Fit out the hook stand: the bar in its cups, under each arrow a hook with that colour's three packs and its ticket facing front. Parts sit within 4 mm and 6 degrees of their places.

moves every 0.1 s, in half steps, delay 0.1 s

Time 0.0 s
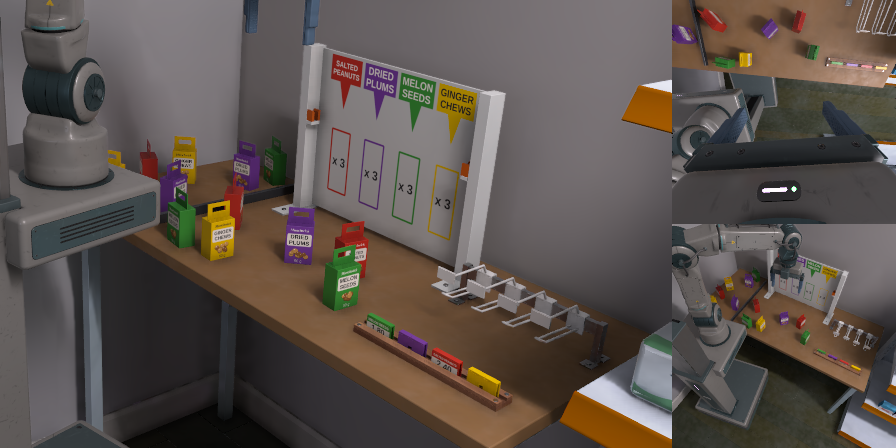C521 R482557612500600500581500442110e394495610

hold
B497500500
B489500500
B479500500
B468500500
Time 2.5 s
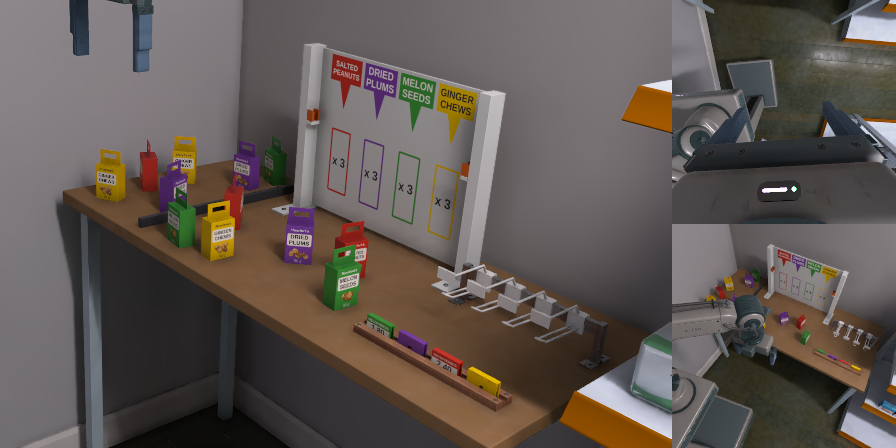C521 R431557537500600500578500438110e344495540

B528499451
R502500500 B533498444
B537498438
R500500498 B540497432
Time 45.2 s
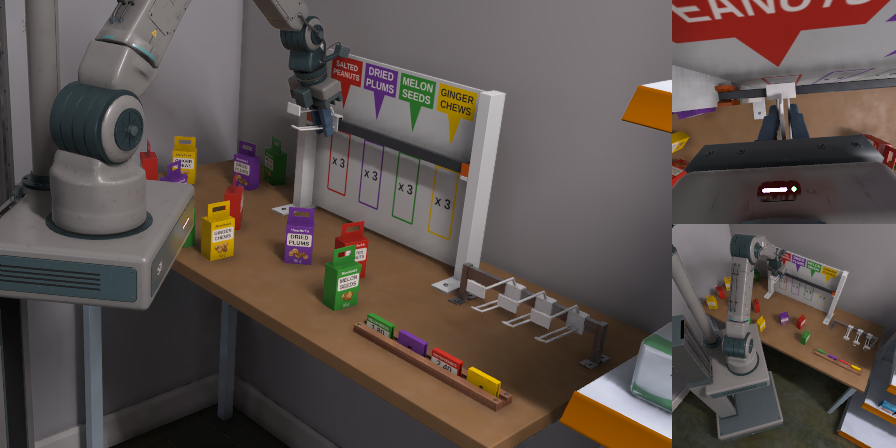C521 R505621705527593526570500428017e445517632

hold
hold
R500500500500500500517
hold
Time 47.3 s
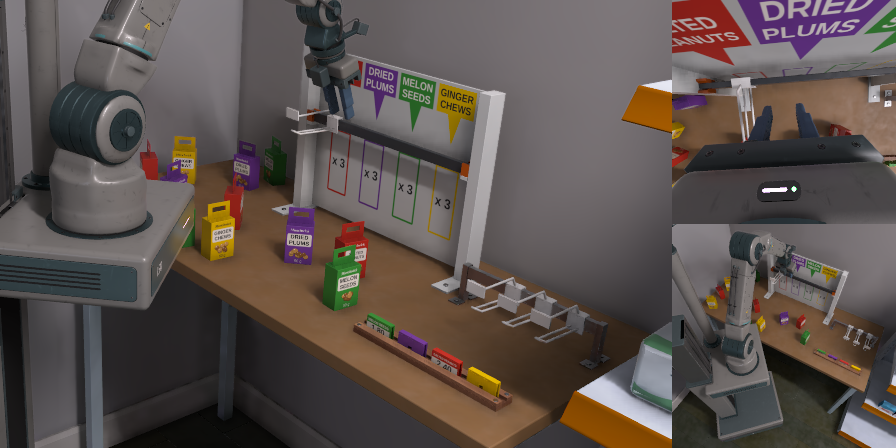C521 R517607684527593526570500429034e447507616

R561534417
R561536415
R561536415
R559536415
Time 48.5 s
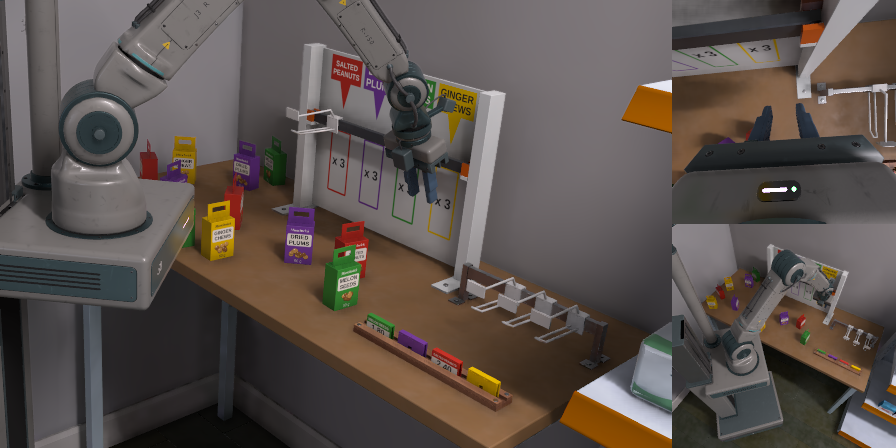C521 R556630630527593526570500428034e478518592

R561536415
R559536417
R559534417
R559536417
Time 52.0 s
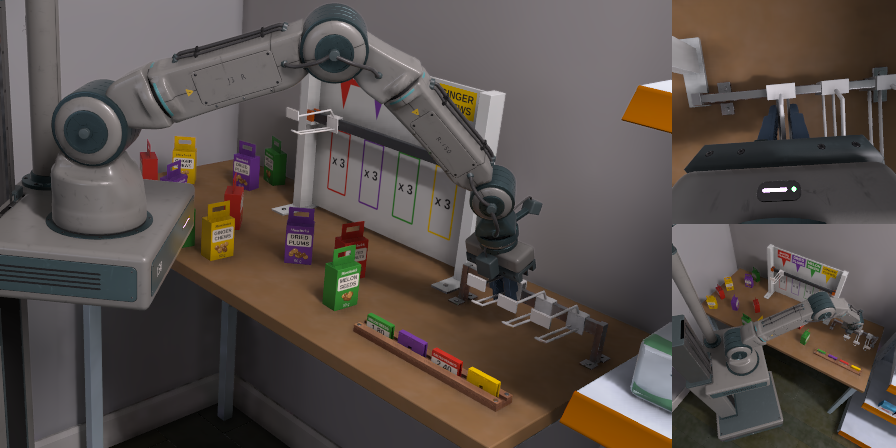C521 R588657595528593525569499428017e503549572

R474454534
R457460559
R443462575
R439460581
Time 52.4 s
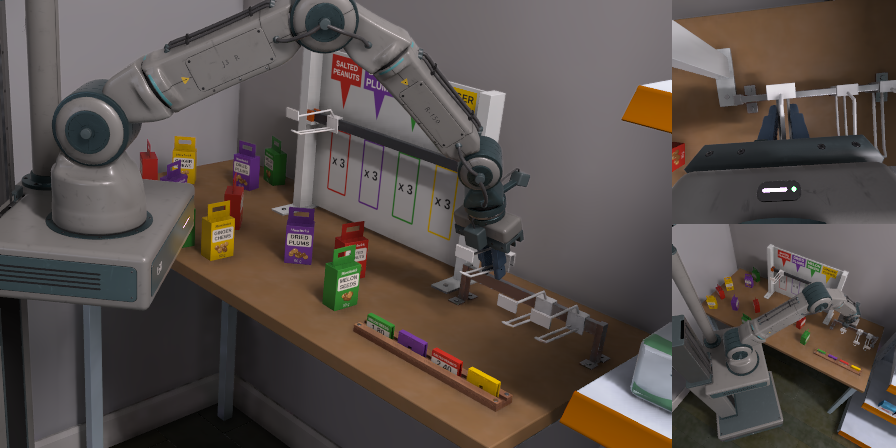C521 R580648606528593525569499428017e497538579

R437460581
R437460583
R437458581e453452555
R437456581500498500500e449454555
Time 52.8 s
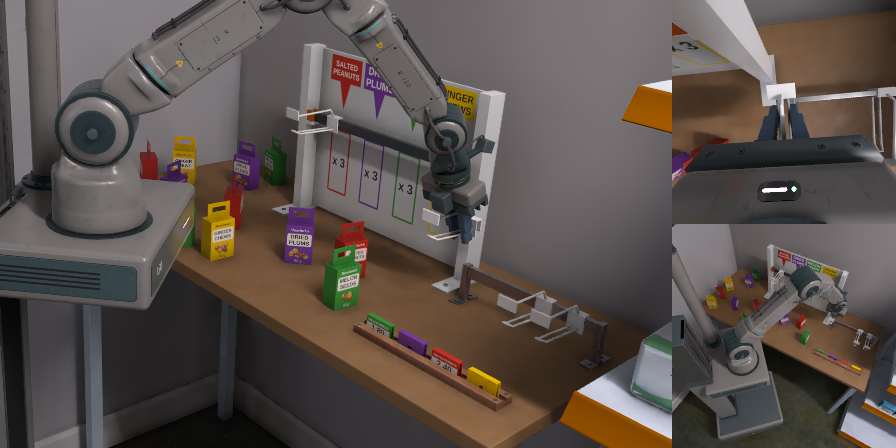C521 R567639624528593525569499428017e488527589

R435456579
R433454577
R433452573
R433452571
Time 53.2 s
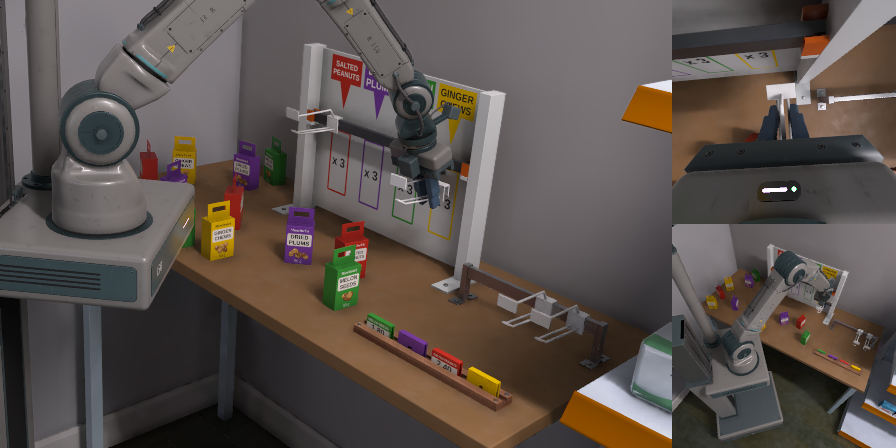C521 R554631639528593526570499428017e479520597

R431450571
R429450569
R431454573
R435462579
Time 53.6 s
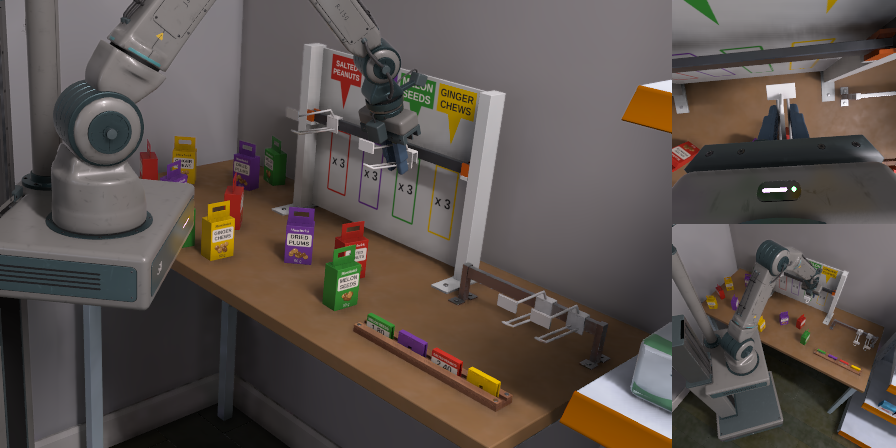C521 R539620654528593525569499428017e465512605

R441472587
R445480593
R453490595
R461498590
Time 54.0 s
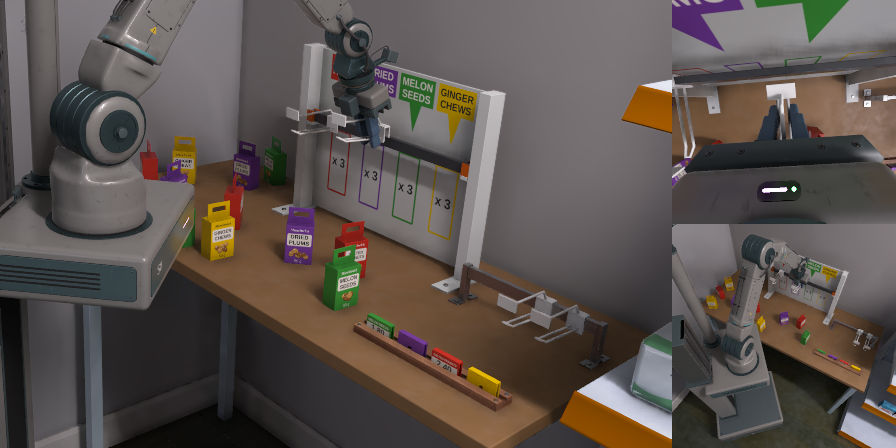C521 R527614673528593525569499428017e454509613

R473502568
R483500542502500500500
R492500518
R498498504
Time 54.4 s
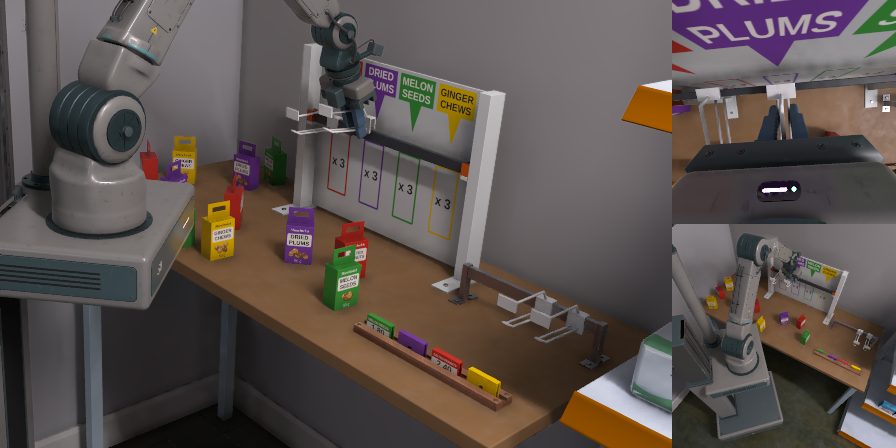C521 R521615686528593526569499428017e451512621

hold
hold
hold
R504502504
R508506506
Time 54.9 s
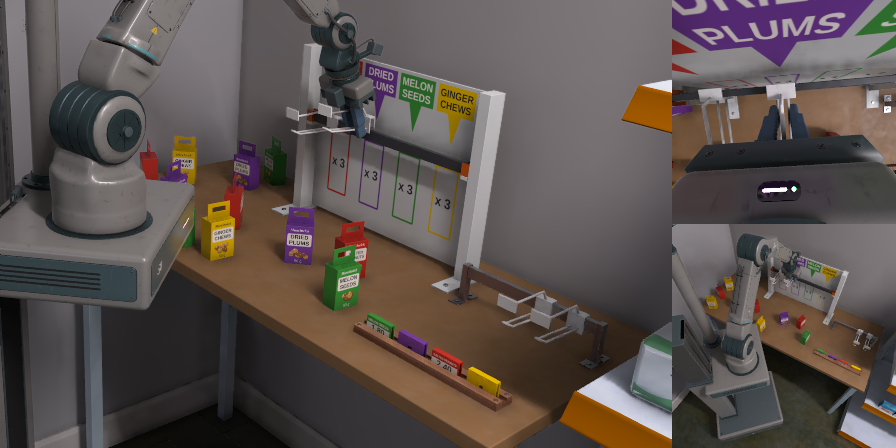C521 R521615686527593526569499428017e451512621

R508512504
R502518500
R500520500
R500522500
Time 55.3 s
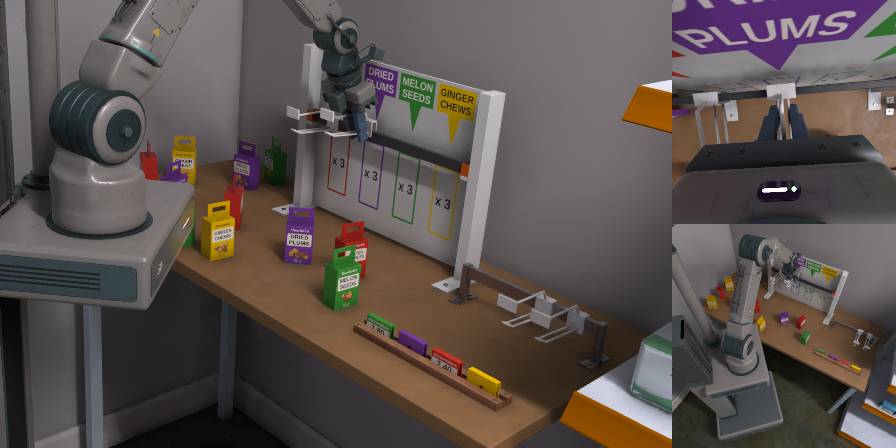C521 R523618687528593526569500428017e452514623

R500522500
R500518498
R500510498
hold
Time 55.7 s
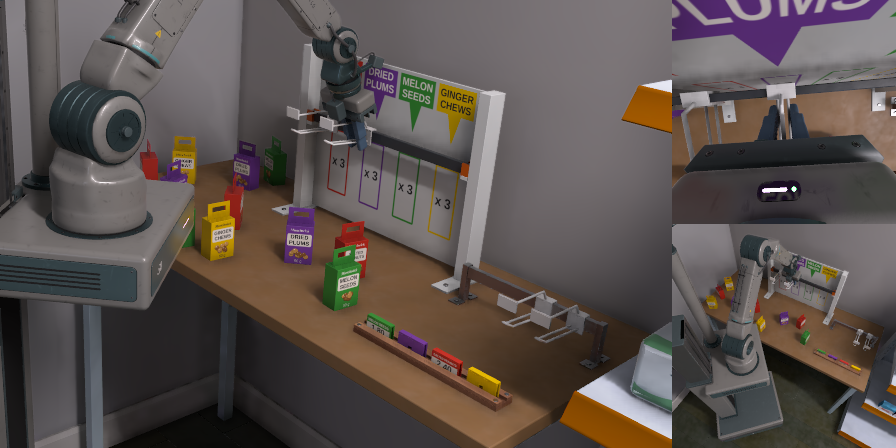C521 R523621687528592526569500428017e454515624

R500504500498500502500
hold
hold
hold
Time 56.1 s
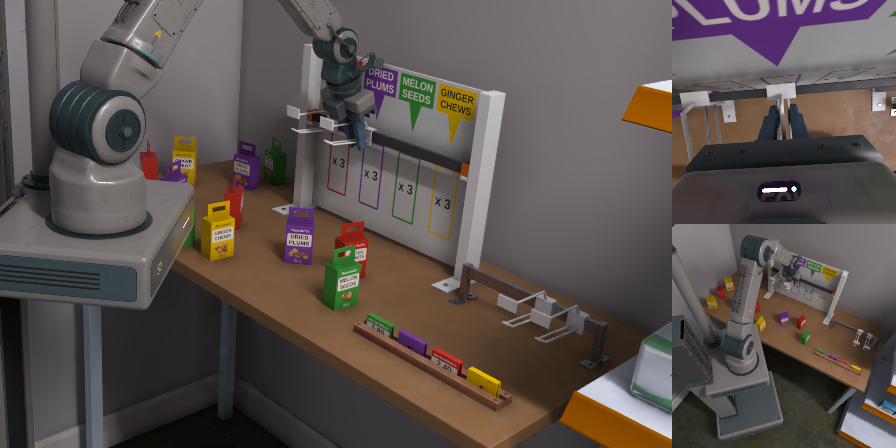C521 R523621687528593526569500428017e454515624

R500500500500500500500
hold
hold
hold
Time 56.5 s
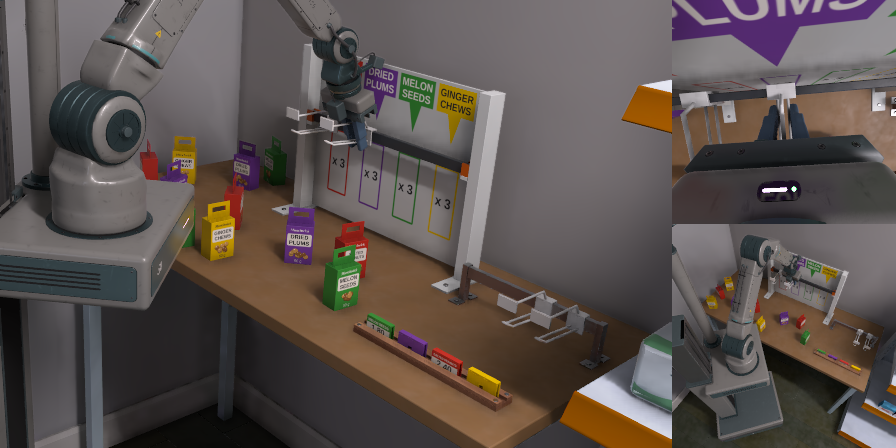C521 R523621687528592526569500428017e454515624

R500500500500500500517
hold
hold
hold
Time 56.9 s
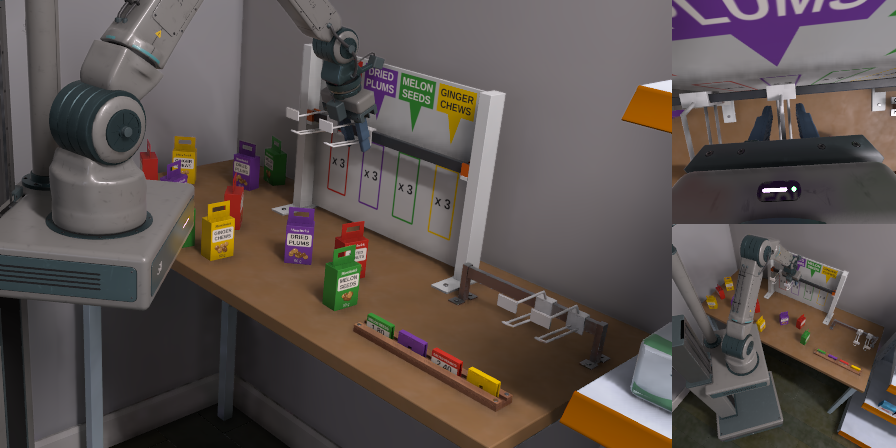C521 R523621687528592526569500428034e454515624

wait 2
R494488496
R490472492
R482444484
R480426476498500502500
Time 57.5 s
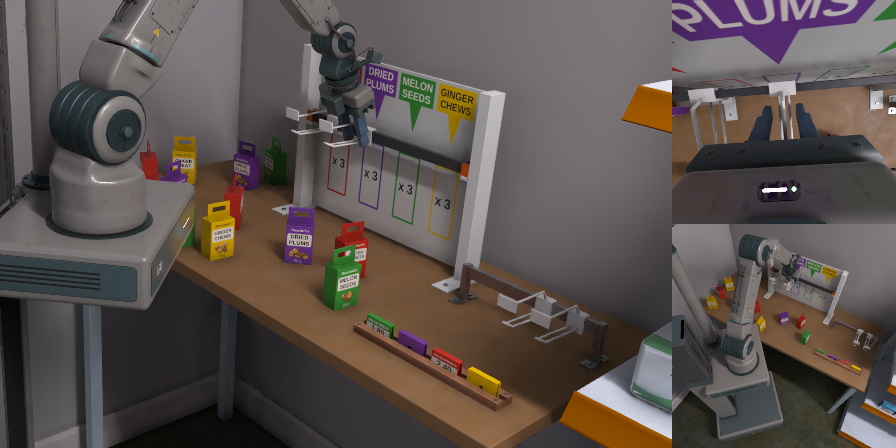C521 R521617686528592526569500428034e453513623

R490430468
R510450464
R541478451500500500500
R565500439
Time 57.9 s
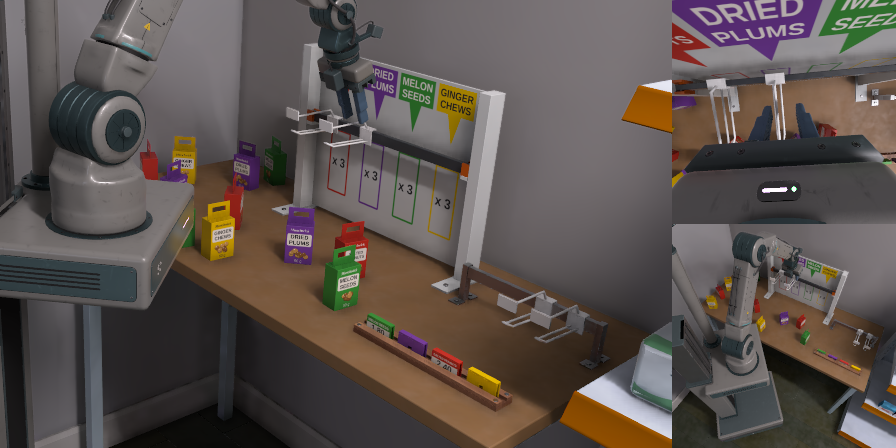C521 R521605679527593525569500428034e447507615

R573518427
R569528421
R565534415
R561536415
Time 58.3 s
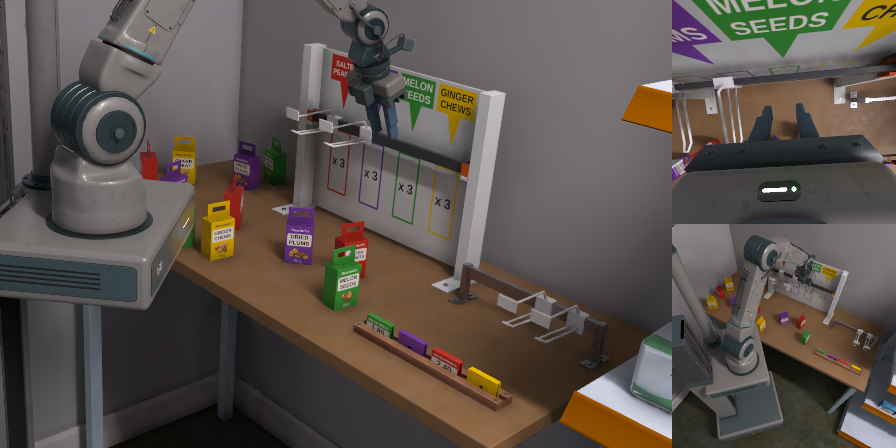C521 R536609663527593526570500428034e455508609

R561538415
R559538415
R559538413
R559536413
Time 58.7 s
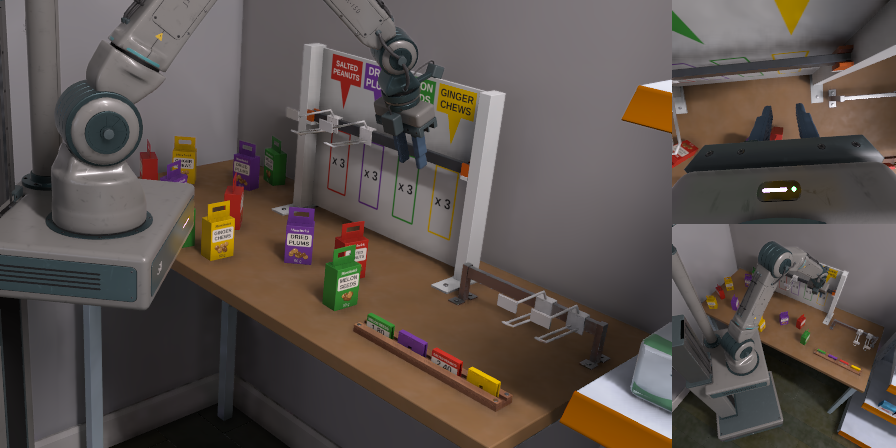C521 R550618642527593526570500428034e469512599

R561536415e550528465
R559538415
R559538415
R559538413
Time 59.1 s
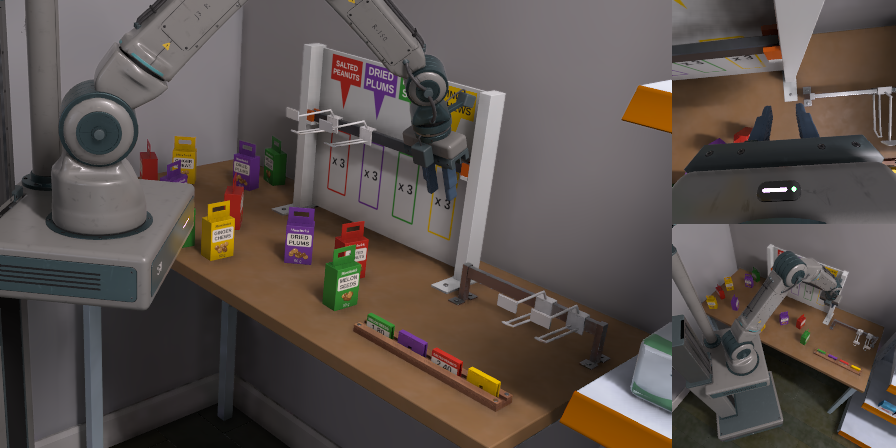C521 R562625626527593526570500428034e477517593

R559538415
R559538415
R561538415
R561538415
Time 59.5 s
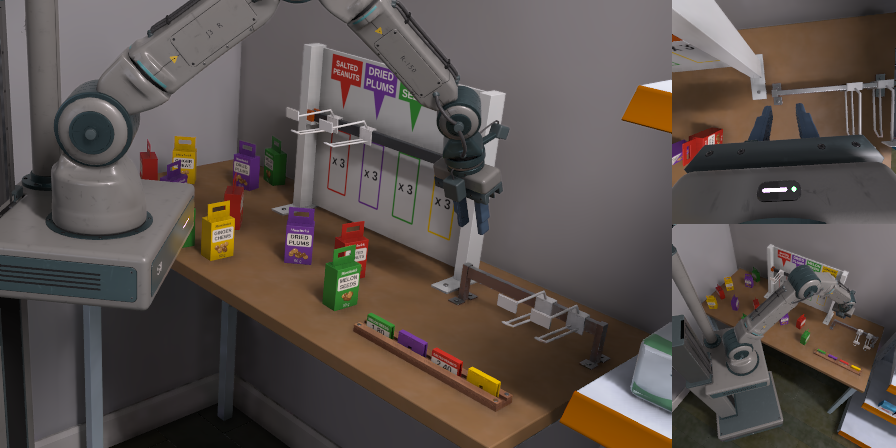C521 R575633608527593526570500428034e488526583

R559538415
R559538417
R557536419
R553534425
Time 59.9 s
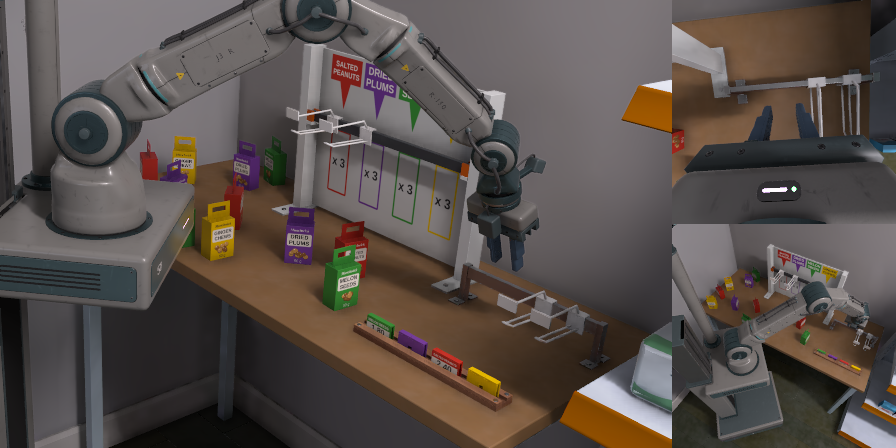C521 R587641589527593526570500428034e497538573

R539524446
R524514466
R512506486
hold
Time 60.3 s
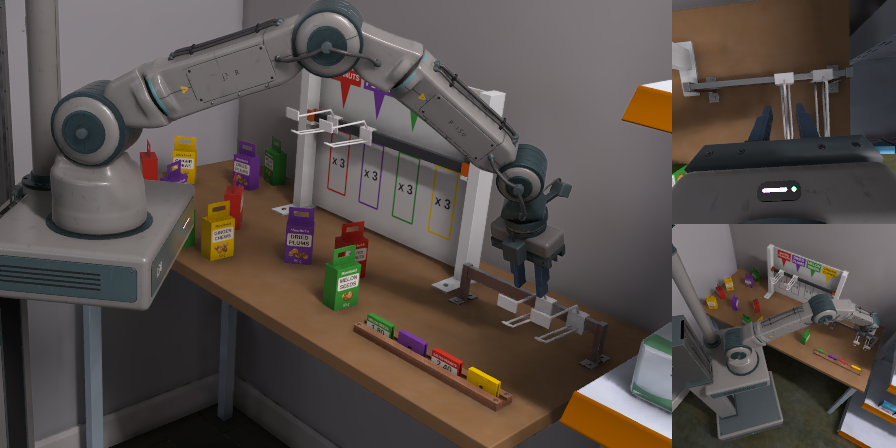C521 R595646579527593526570500428034e502548567

hold
hold
hold
hold
R502510502
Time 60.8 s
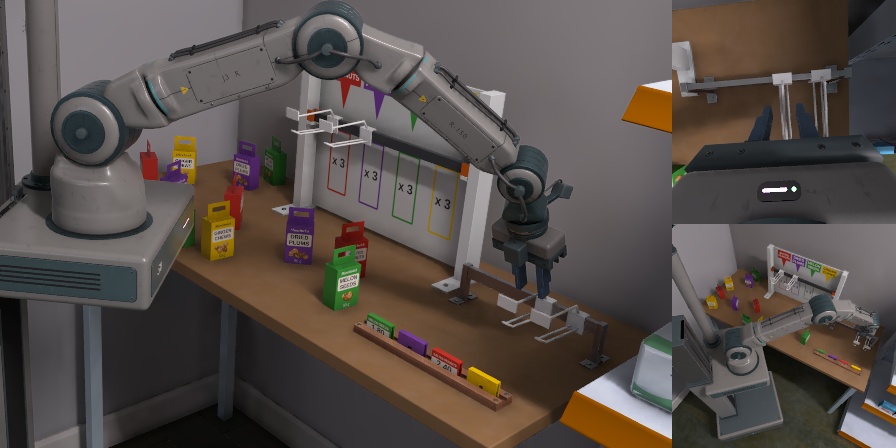C521 R595646579527593526569500428034e503549567

R506522506
R510542512
R514556514
R514556514
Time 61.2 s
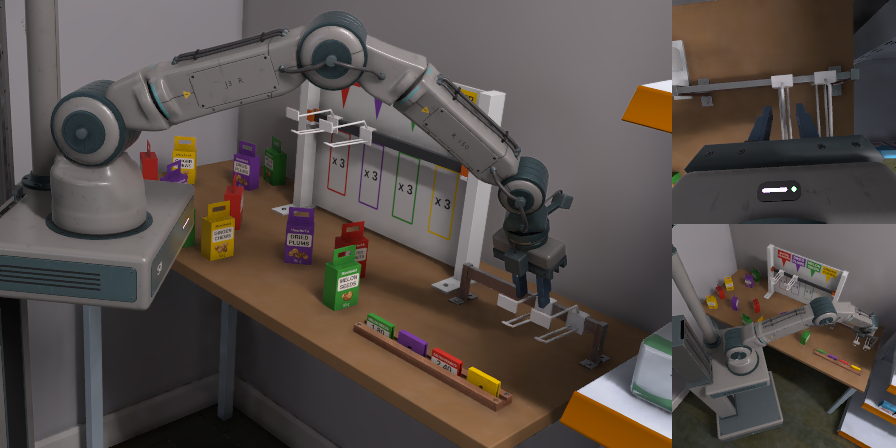C521 R597652580527593526569500428034e504553567

R514546512
R510534510
R506524506
R502512502
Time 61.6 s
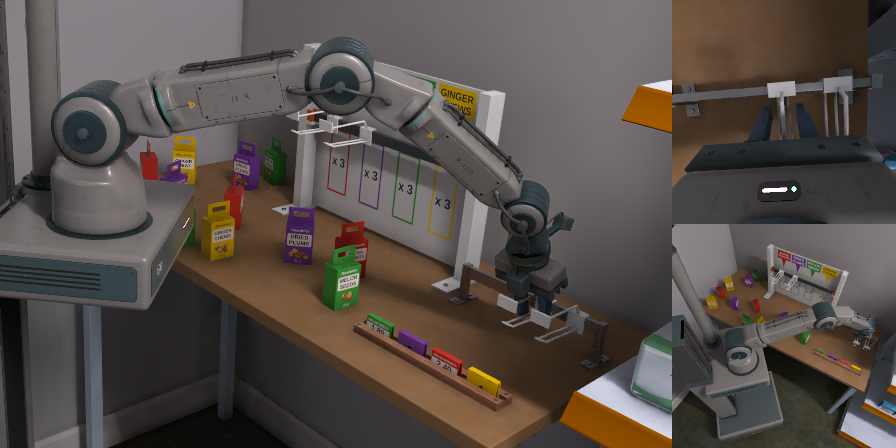C521 R599662583527593526569500428034e508562569

hold
R500500500
R500500500500502500467
R500500500
hold
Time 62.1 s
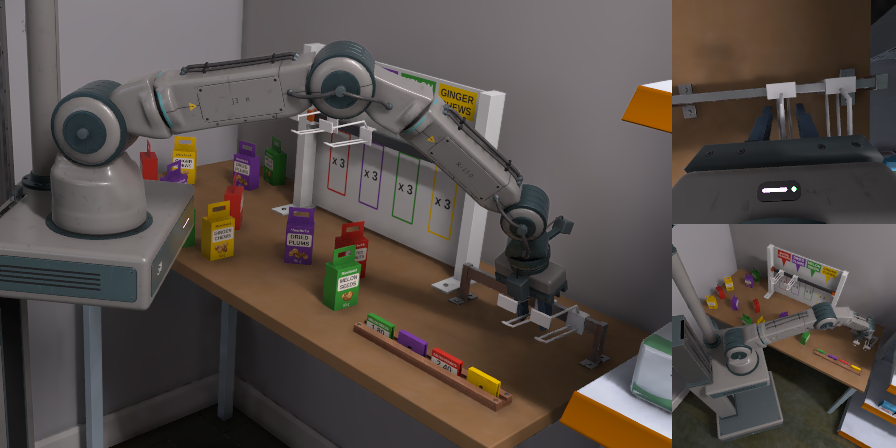C521 R600663583527593525569500427020e508563569

hold
hold
hold
R500486500e498490508
R500470500
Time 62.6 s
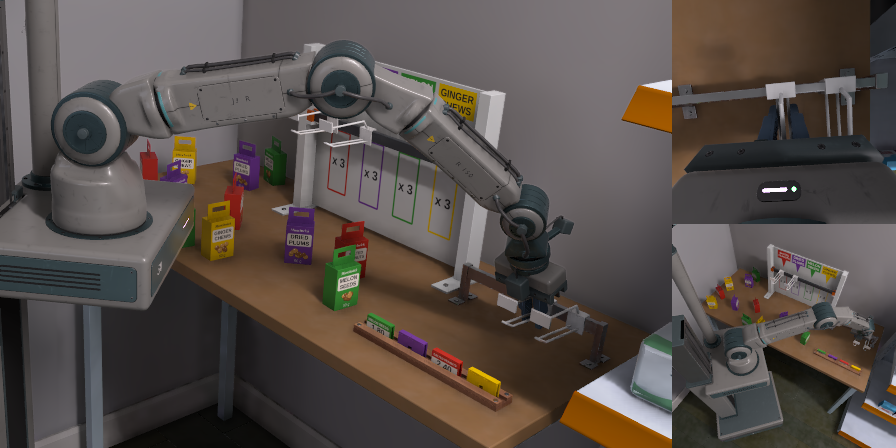C521 R599663583527593526569500427017e508563569

R498456504
R492450510
R474450528
R455456547
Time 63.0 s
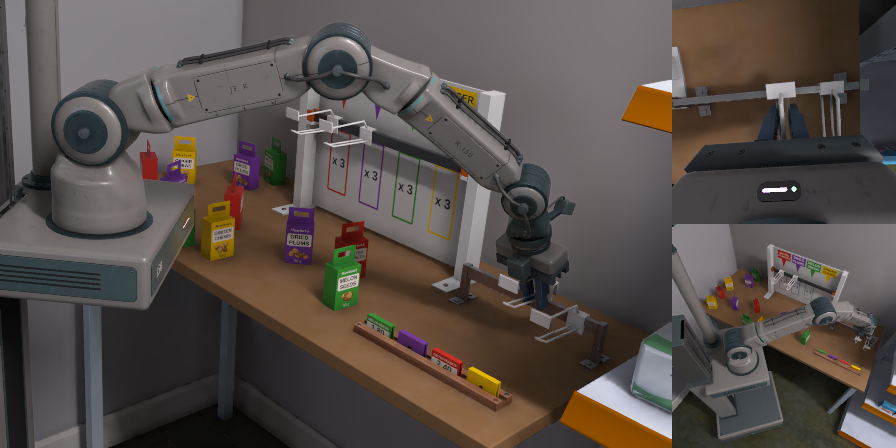C521 R597652586528593526569500427017e505553571

R443456559
R439452567
R437450569
R435452569
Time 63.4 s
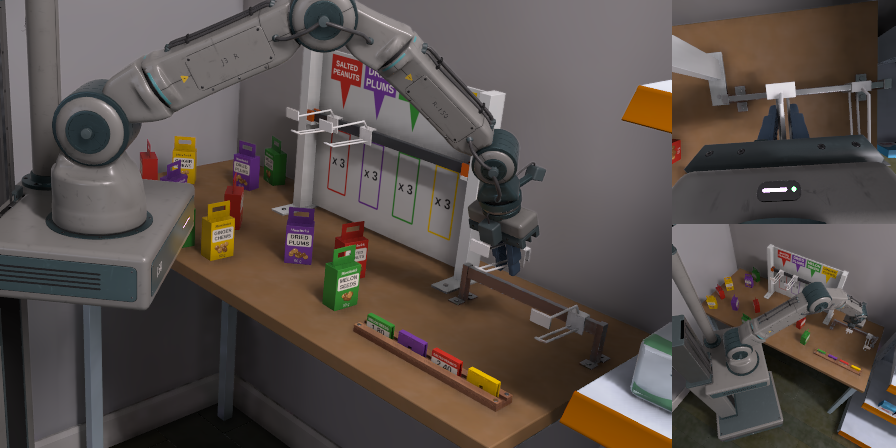C521 R584642600528593525569499427017e497537578

R435452567
R435452567
R435452569500498500500
R437452569
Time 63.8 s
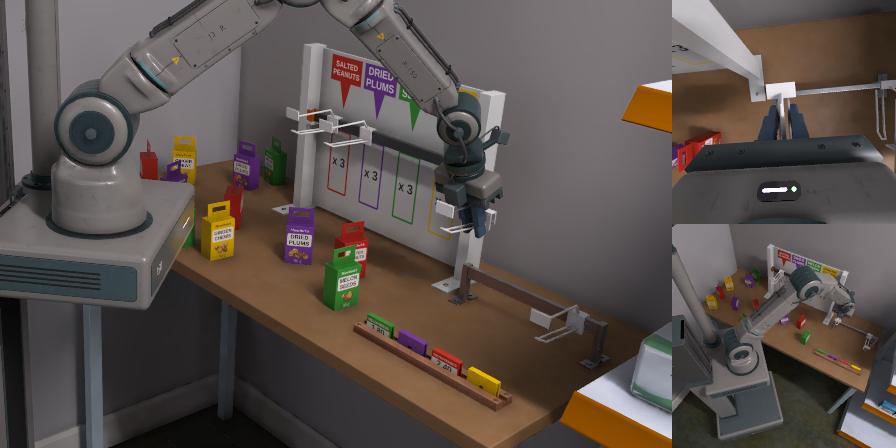C521 R570632614528593526569499428017e486524585

R437452569
R439452569
R441452573
R445452577500500502500
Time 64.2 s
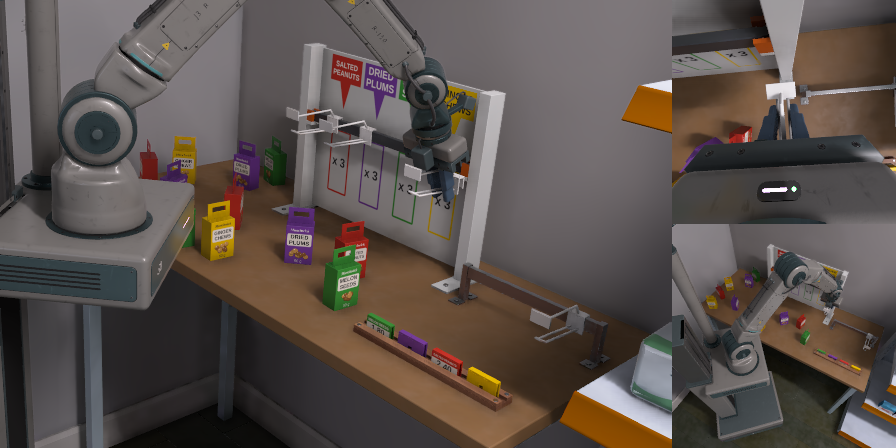C521 R559623627528593526569499428017e477517591

R449458583
R453466585
R455480591
R459490595
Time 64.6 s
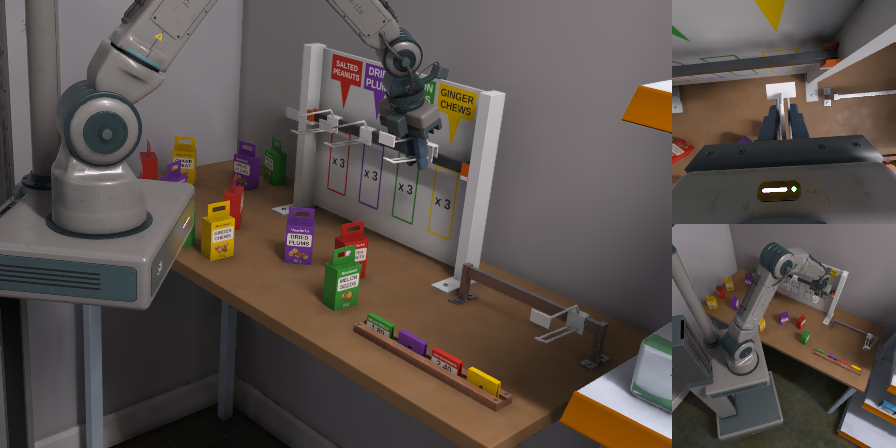C521 R547615648527593526569500428017e465511602

R463498592
R467500582
R475500562
R484500538
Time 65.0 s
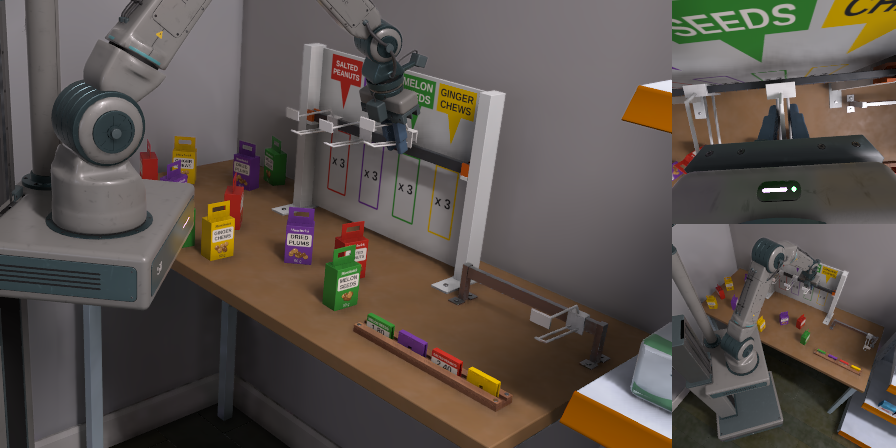C521 R540614664527593525569500428017e462512609

R492500516
hold
hold
hold
R500500500
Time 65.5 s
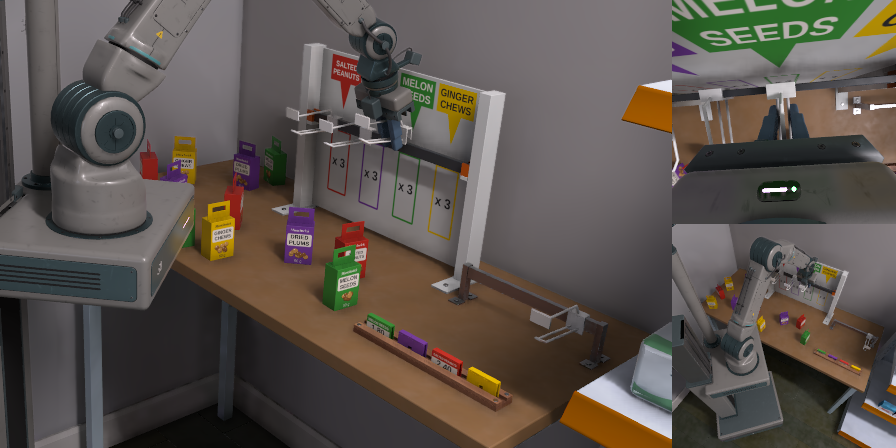C521 R539614668527593526569500428017e461512612

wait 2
R504502504
R508508506e502508512
R506514506
R502516502
R500518502502498498500
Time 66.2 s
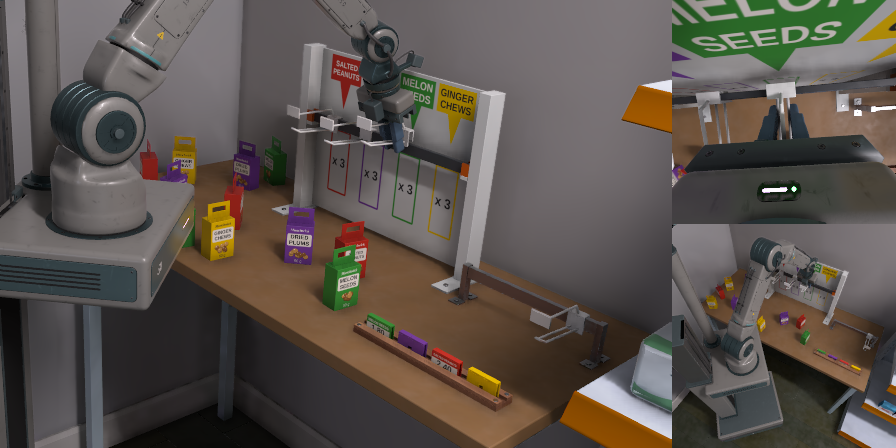C521 R540617668527593525569500428017e462514614

R500522500
R502522500500500500500
R502518500
R500512500
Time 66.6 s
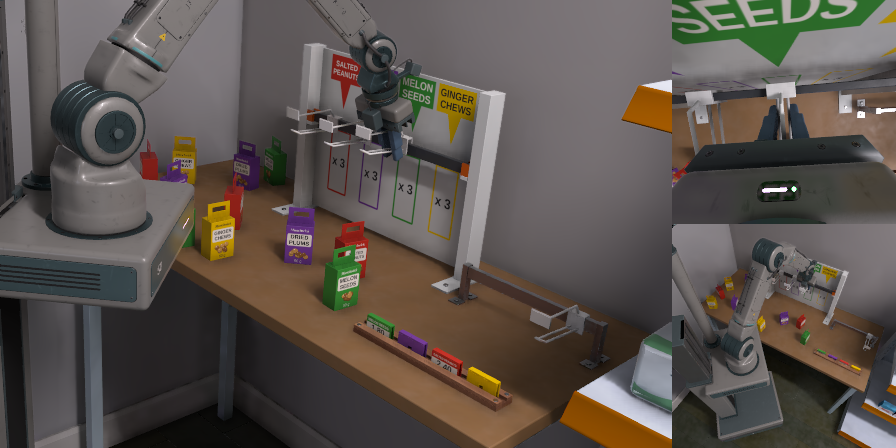C521 R540620668527593526570500428017e464515615

hold
hold
R500500500500500500517
hold
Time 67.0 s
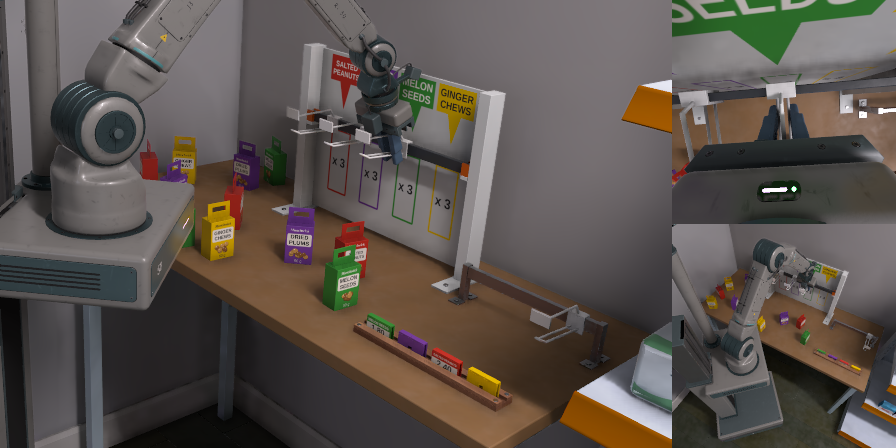C521 R540622668527593526569500428017e464516615

hold
R500500500
hold
hold
R496486496
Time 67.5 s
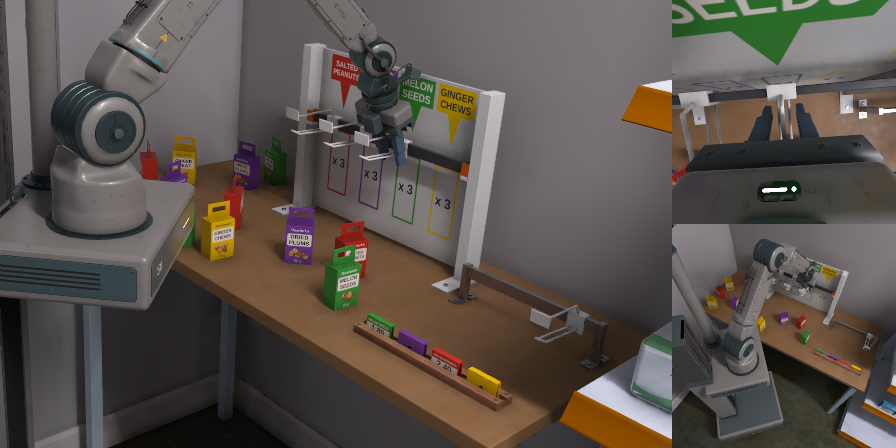C521 R540622669527593526570500428034e464516615

R490468490
R482440482
R478424476
R488430464
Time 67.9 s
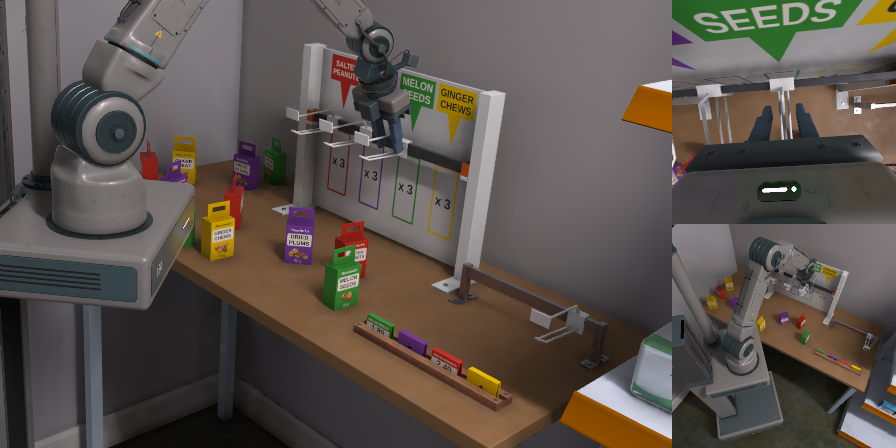C521 R537613666528592526570500428034e460512612

R501450450
R525476428
R541498411
R553518405
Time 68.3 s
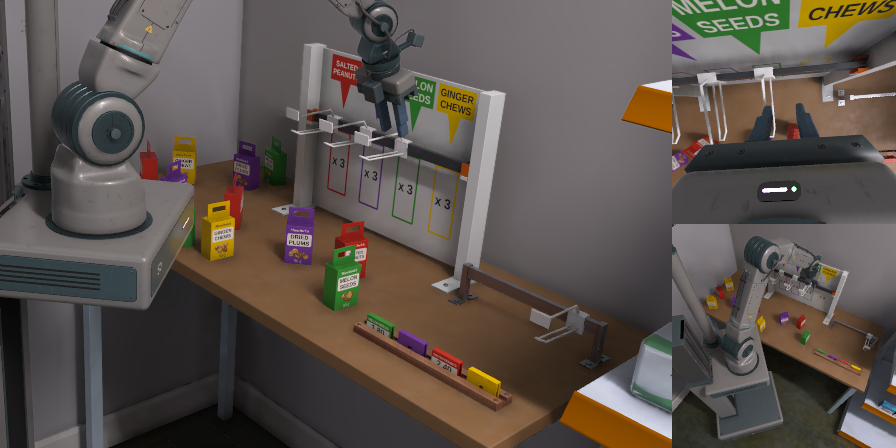C521 R539604653528592526569499428034e455506604

R559528409
R563536413
R565540417
R565542417
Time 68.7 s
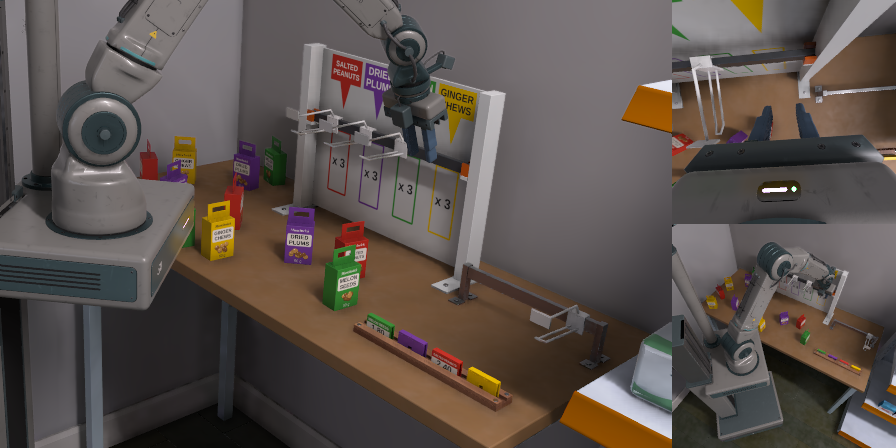C521 R552610634527593526570500428034e464508596

R565544419e558534475
R565544419498500500500e558538475
R565544419e558542467
R565542419500500500500e556546461
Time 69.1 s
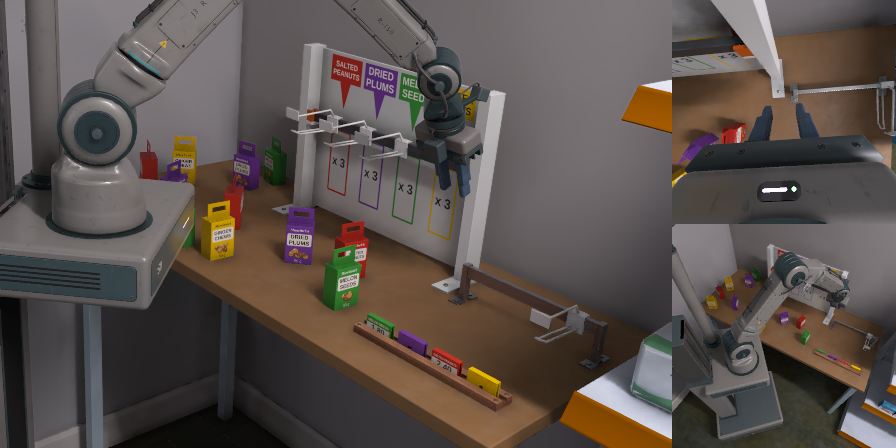C521 R568621615527593526570499428034e480518588

R565542419
R565542419
R565544419
R565544419
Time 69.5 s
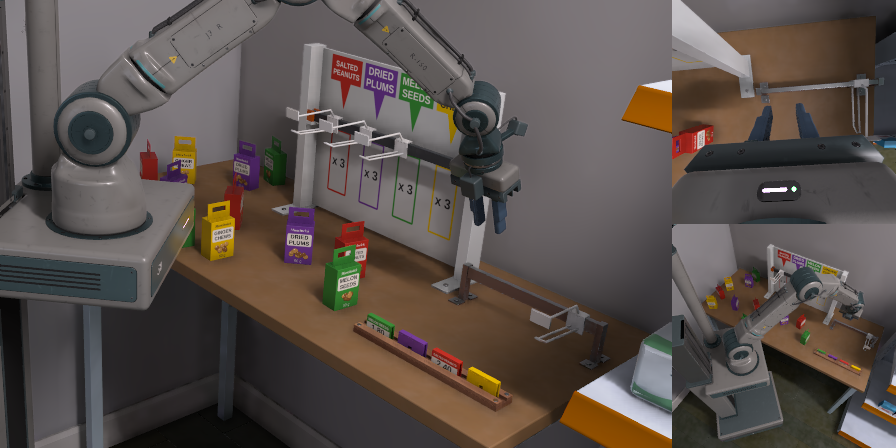C521 R580629599527593526570500428034e489526581

R565542421
R565542421
R565542421
R563542423
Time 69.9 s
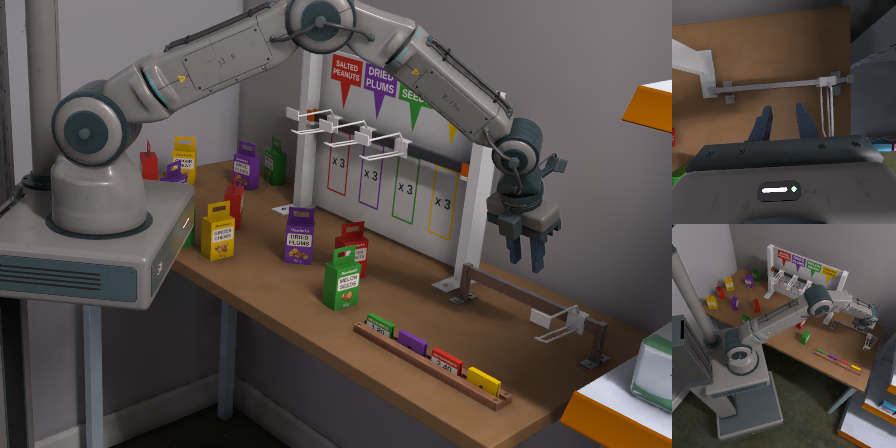C521 R594638582527593526570500428034e499541572

R557538429
R543528445
R528518466
R514508486
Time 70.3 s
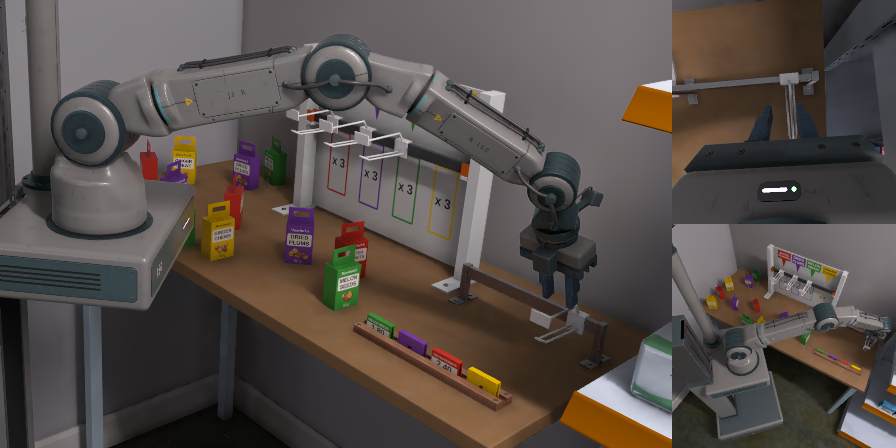C521 R605646568527593526570500428034e507562564

R504502496
hold
hold
hold
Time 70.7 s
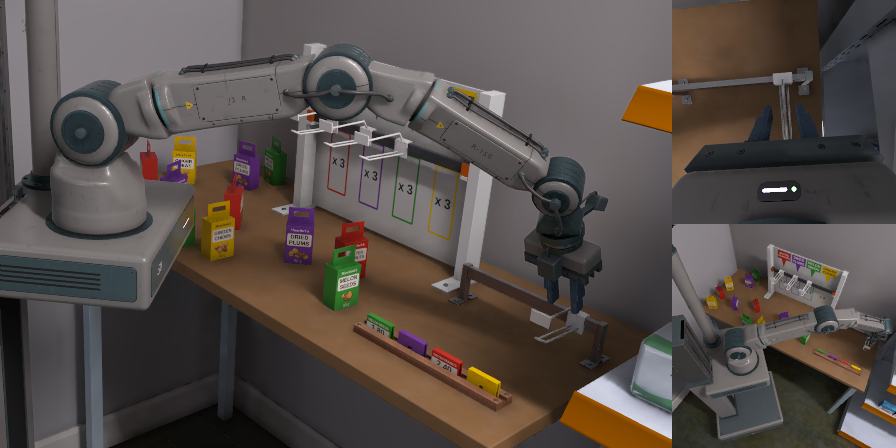C521 R606646567527593526570500428034e507563564

R504510504
R506522506
R512542510
R516556514
